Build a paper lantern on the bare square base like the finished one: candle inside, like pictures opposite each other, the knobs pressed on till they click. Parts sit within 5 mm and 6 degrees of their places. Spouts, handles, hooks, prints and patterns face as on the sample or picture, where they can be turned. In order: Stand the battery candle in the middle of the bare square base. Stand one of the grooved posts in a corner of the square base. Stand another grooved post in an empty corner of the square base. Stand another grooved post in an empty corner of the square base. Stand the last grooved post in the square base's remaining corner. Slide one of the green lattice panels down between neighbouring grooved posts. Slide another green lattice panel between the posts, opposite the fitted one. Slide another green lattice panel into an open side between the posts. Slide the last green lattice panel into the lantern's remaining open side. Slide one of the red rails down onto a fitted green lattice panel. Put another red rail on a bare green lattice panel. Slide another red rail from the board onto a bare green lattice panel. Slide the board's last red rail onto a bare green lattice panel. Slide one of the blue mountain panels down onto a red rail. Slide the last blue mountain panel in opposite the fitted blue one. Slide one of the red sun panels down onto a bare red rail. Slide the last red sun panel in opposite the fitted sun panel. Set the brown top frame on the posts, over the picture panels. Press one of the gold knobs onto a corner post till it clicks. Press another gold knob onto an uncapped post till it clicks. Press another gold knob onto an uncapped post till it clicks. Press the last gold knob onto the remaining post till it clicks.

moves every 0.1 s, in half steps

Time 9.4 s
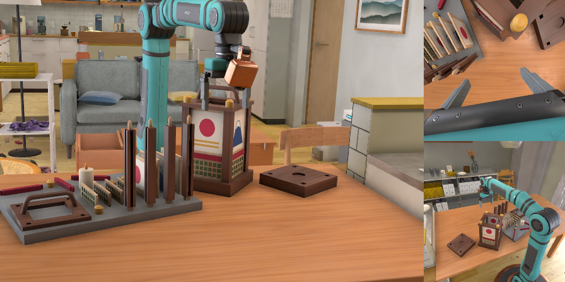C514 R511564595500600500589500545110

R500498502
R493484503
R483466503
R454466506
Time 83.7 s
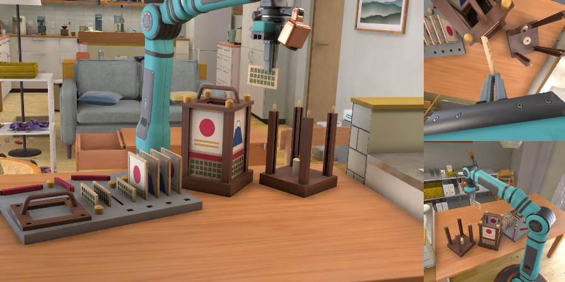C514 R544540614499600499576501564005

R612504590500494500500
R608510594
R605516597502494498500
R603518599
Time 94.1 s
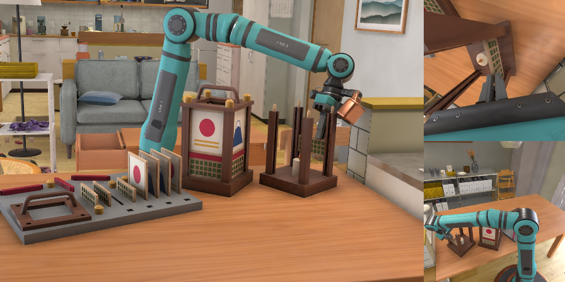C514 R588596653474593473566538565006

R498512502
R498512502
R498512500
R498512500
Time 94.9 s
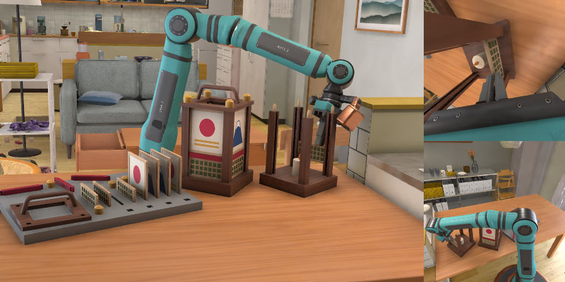C514 R588601653473593473566538565006

R498512500
R496512499
R496512501
R496512501500500500509
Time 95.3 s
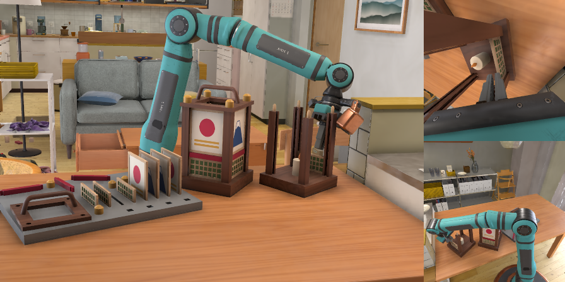C514 R588604653474593473566538565005

R498512502500500500509
R498512502500500500509
R498508500500500500509
R498504500500500500509
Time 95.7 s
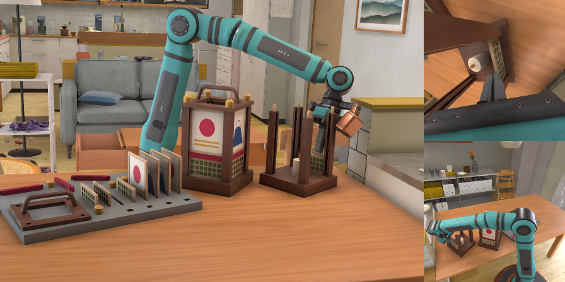C514 R588606653473593473566538565003

R498498500500500500509
R498498502500500500509
R498494502500500500490
R498474502
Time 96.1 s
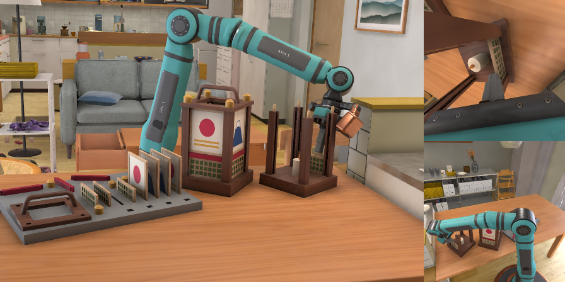C514 R588606653473593473566538565000

R498450500
R498424500
R498408500500500498500
R498402502503500494500
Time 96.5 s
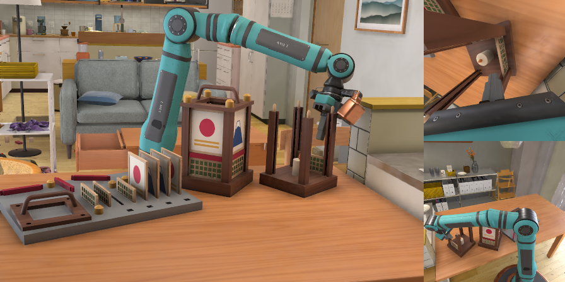C514 R588594653474593474566537565000

R498404502508500491500
R498412502517500483500
R498420500525500474500
R498426502532500469500
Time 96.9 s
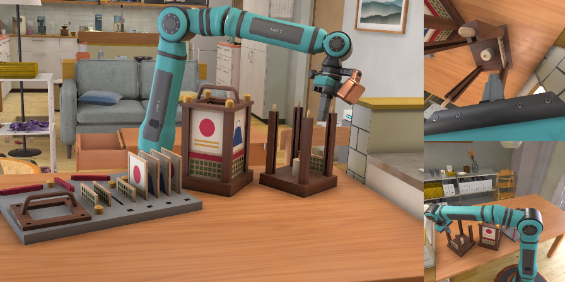C514 R588580653484597483570523568000

R498426502532500467500
R496412499529500471500
R489402494522500475500
R461418467515502486500
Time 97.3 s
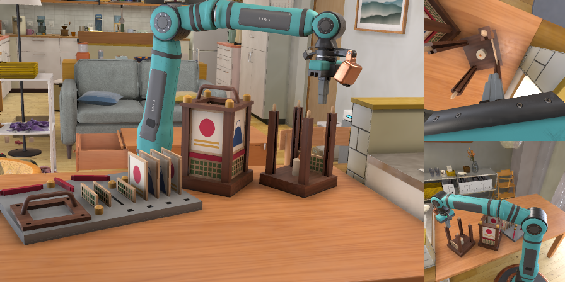C514 R587566652500600499572501570000

R431448440
R407478417502504498500
R396496407500504500500
R393504404498506500500
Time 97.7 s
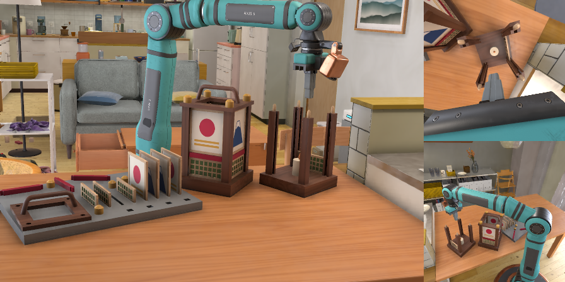C514 R573562639502600501573498568000

R393508404498506502518
R391508404
R391508404498504502500
R390510406498504502500
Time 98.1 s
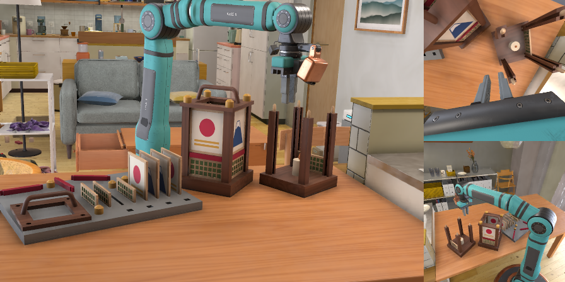C514 R555563623502600501575498566018

R388512410498506502500
R385514413
R382518417500504502500
R382522421500504502500
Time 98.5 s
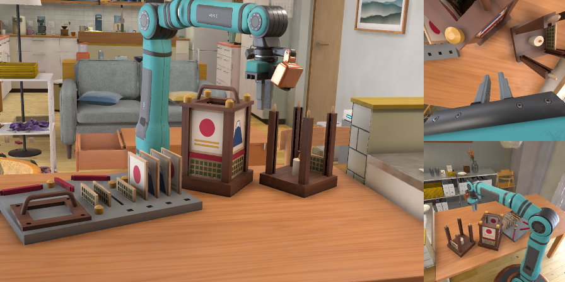C514 R536566609501600501577498564018

R379524426498506502500
R376528432
R373530438498504502500
R372534442500504502500
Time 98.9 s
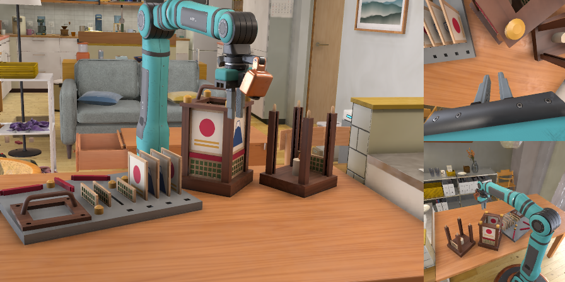C514 R516571597501600500578499562018

R371538447500504502500
R370542453499506504500
R371544460
R370546464498504502500
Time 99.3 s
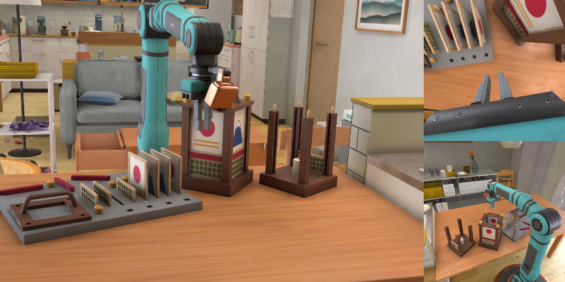C514 R494578589501600501580499560018

R370548468498504502500
R369550471498504502500
R368552475500504502500
R368552477500504502500
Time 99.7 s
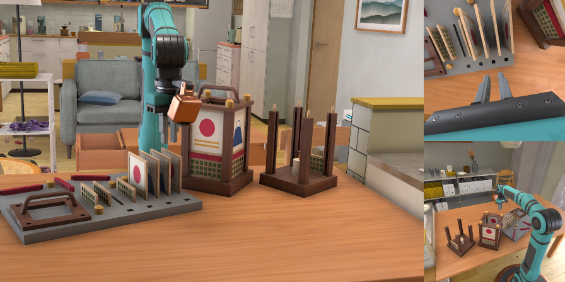C514 R472587584501600500582499558018

R368552479500504502500
R368552479500506502500
R370554480
R374556478500504502500
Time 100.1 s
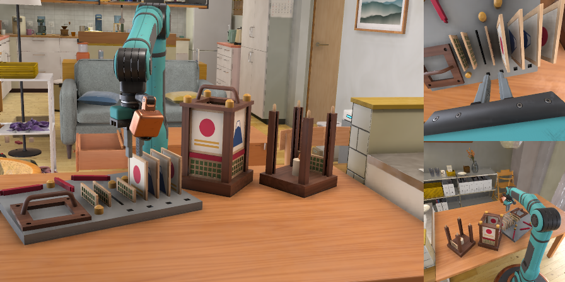C514 R451596581501600500583499555018

R384560480500504502500
R409568486
R437572491
R464568496
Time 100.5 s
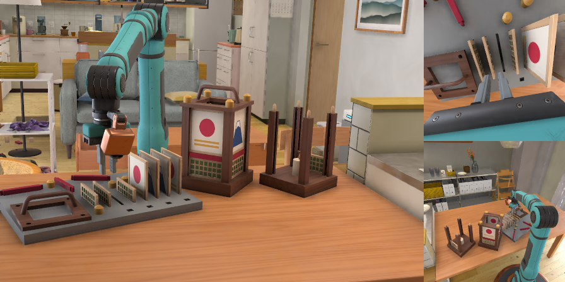C514 R436607578501600500584499554018

R484558499
R494536501
R500518502
hold
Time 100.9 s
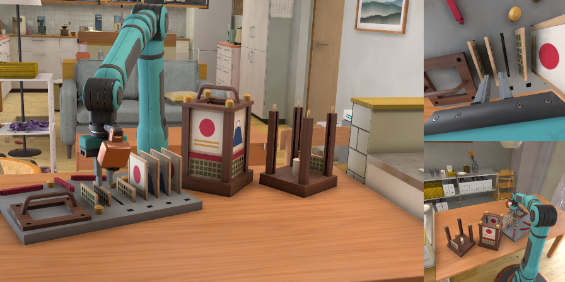C514 R434613578500600500584499554018

hold
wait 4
R504496503
hold
hold
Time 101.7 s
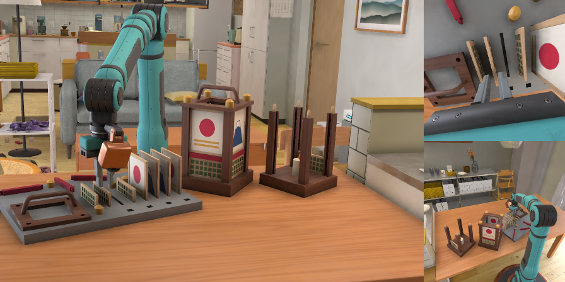C514 R435614578500600500584500554018

hold
hold
R501510504
R501520504
R499528504
